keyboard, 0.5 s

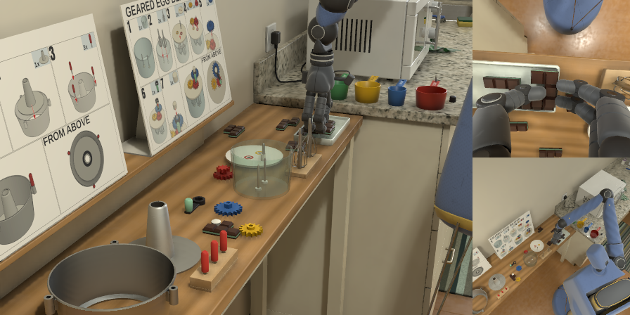R 218 599 1739, 0 100 0, -38 0 -93, 15, tips 0 -20 159, 15 18 160, -15 18 160. Base. Camera 638, 0 36 93, 100 0 0

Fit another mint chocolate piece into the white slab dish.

> d2 f8 w1 x15
